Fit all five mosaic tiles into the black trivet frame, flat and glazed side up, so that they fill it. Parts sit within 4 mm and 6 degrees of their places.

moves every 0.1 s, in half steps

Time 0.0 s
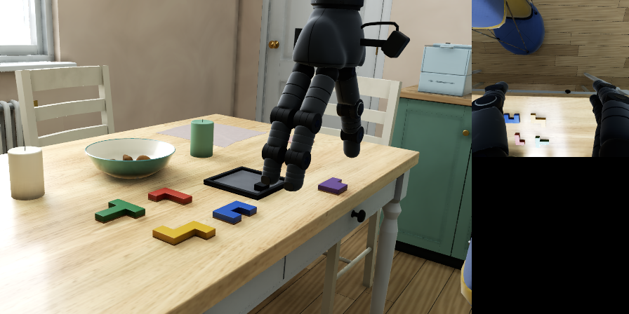C515 R525536394500600499439499421152t500408677i515590678m485590678e566418492

R503498499
Re489512506
Re474530516
Re464544520
R501498498e463548518
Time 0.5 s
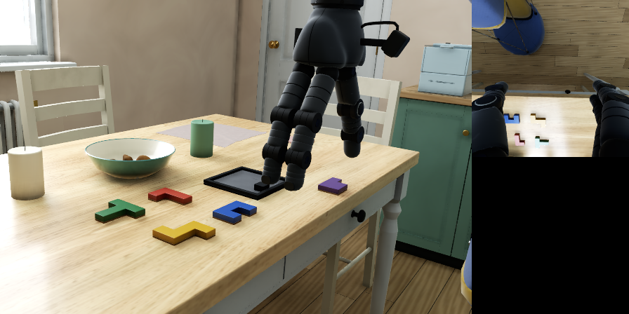C515 R525536394500600499439499421152t500408677i515590678m485590678e562423495

Re462548515
Re463548513
Re463548511
Re476536508
hold
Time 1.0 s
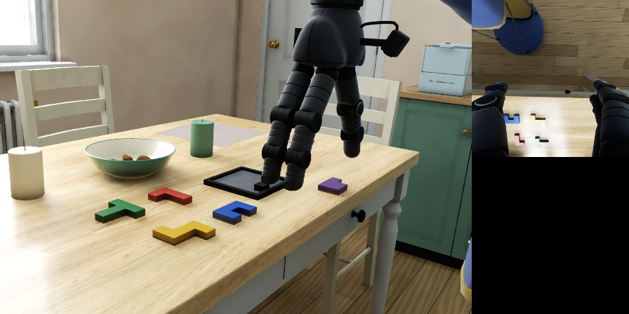C515 R525537394500600499439499421152t500408677i515590678m485590678e553435498

hold
hold
hold
hold
B498503499
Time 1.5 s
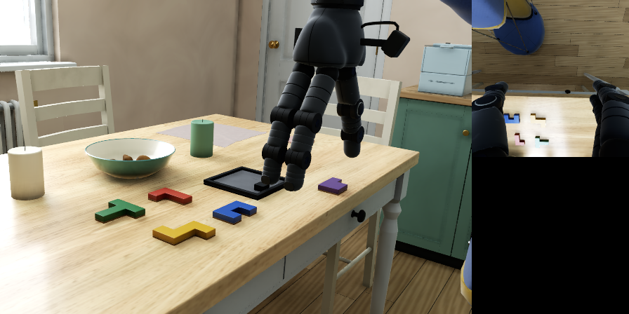C515 R525536394500600499439500421152t500408677i515590678m485590678e553435498

B493510495
B485521489
B478531484
B472540479
B467547476
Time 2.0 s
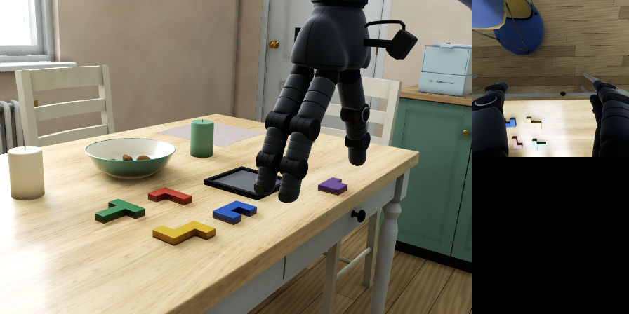C515 R523536382500600499435499424152t500408677i515590678m485590678e556435486

B463552473
B462554472
B462555472
B464553474
B466548476
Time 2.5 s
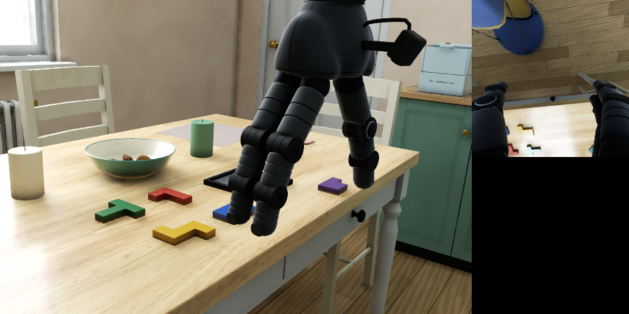C515 R518536362500600499428500431152t500408677i515590678m485590678e560435462

B471541479
B477532484
B484522489
B492511494
hold
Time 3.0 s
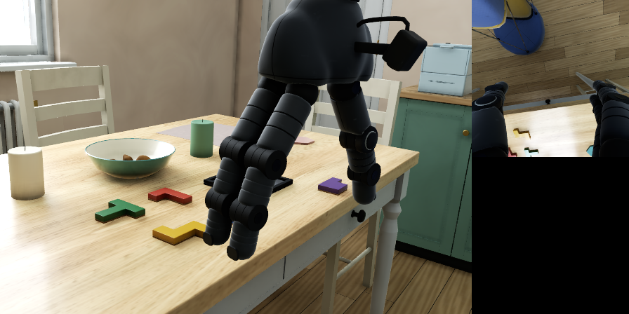C515 R514536351500600500424500434152t500408677i515590678m485590678e562435449

hold
hold
hold
R501498496
hold
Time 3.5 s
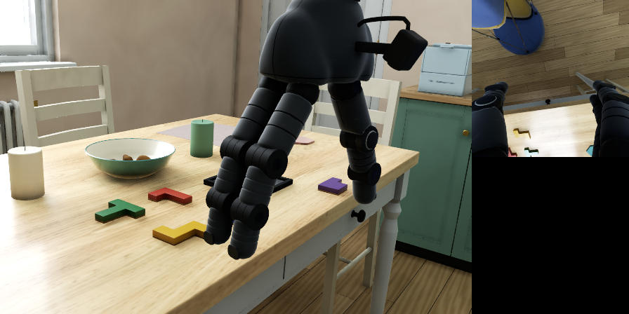C515 R515536351500600500425500434152t500408677i515590678m485590678e562435448

R502498501
hold
hold
hold
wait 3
R495502517500488500500t500506500i500494500m500494500e519482507
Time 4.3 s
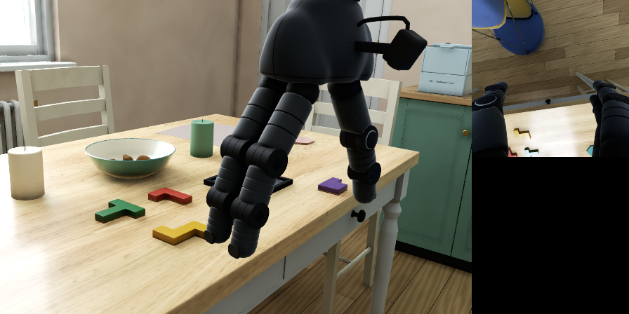C515 R515536351500600500424500434152t500408677i515590678m485590678e562435448

R489508539500472500500t500512500i500488500m500488500e532470517
R480514567500454500500t500511500i500489500m500489500e529486540
R471518590500438500500t500509499i500490499m500490499
R466522603500430500500t500507499i500489499m500489499
R465522604499428502500t500506500i500489500m500489500
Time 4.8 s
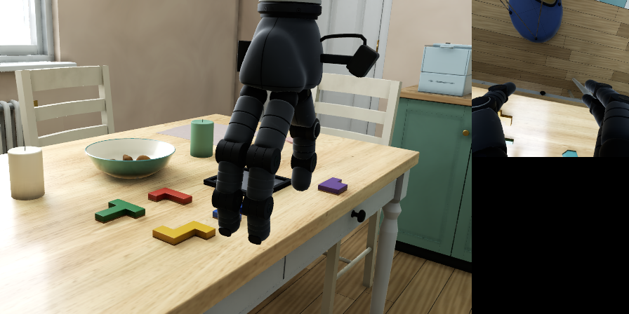C515 R508541370500600499460500408126t500424677i515572678m485572678e570431458

R466522603499428502500t500506500i500488500m500488500e535494548
R466522603502428501500t500507500i500488500m500488500
R466522603502426501500t500508500i500488500m500488500
R466522603502426501500t500508500i500488500m500488500
R465522604501428503500t500509500i500488499m500488499e528494528
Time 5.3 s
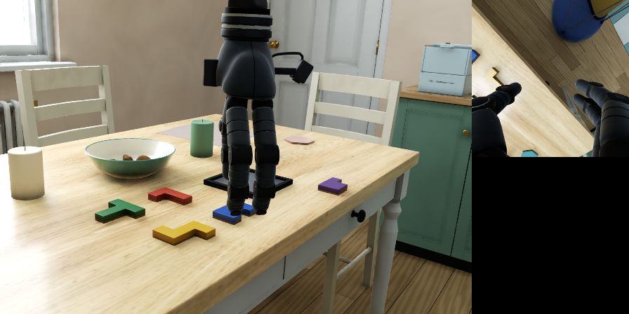C515 R499547397500600499525499403097t500435677i515554678m485554678e578430469

R465522604501428503500t500509500i500488494m500488494e523492522
R464522602499428502500t500510500i500488488m500488488e519492516
R465524600500428500500t500510500i500487484m500487484e515496512
R464524602501426503500t500510498i500489488m500489488e512498509
R464522602501426503500t500512491i500490494m500490494
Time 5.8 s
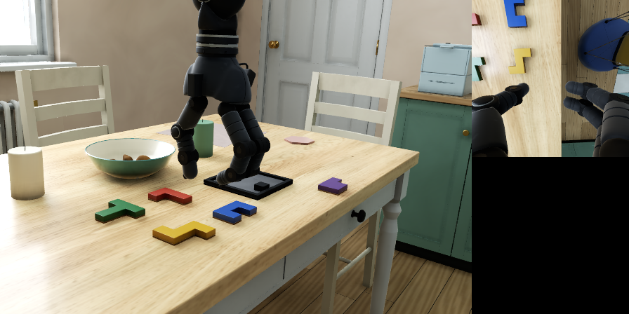C515 R490554425501600499579499438061t500450676i515533662m485533662e583428473

R465522604501428503500t500512485i500492498m500492498
R464522602502428501500t500512485
R464522602502426501500t500510491i500497500m500497500e493500491
R465522600501426503500t500508496e489500489
R464522602501428503500t500506499
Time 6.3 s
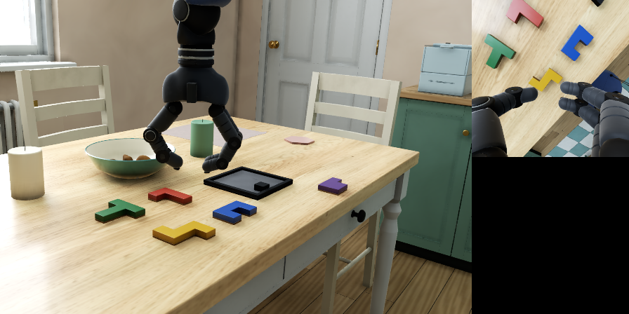C515 R481560452501600499600499500034t500469659i515525660m485525660e582428472

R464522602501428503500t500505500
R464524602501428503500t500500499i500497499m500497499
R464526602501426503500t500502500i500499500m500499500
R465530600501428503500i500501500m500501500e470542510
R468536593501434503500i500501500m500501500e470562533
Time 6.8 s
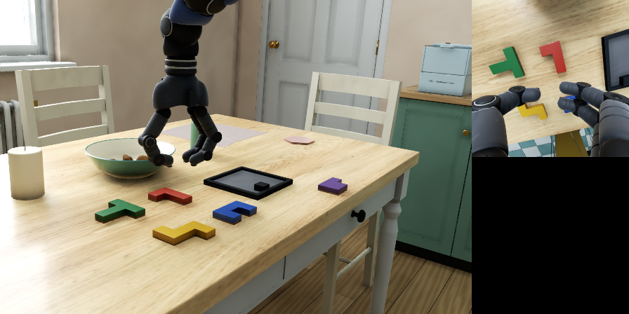C515 R472567477501600499583500556029t500472658i515524660m485524660e576433471

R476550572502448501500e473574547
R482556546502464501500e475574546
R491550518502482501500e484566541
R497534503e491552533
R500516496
